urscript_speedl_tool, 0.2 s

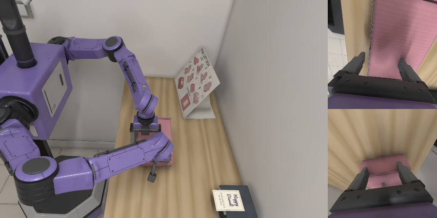R 37 765 522, -1 92 39, -100 1 -3, 80. L -7 758 618, 3 100 0, 100 -3 2, 94. Base. Camera 840, 6 68 73, 100 -10 0

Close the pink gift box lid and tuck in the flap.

speedl(in_tool([-0.007, 0.000, -0.012, 0.00, 0.00, 0.00]), a=5) # right
rq_move(38) # right
speedl(in_tool([-0.001, -0.011, -0.005, 0.02, -0.02, 0.00]), a=5) # left
rq_move(0) # left
set_base([0.000, 0.000, 0.00])
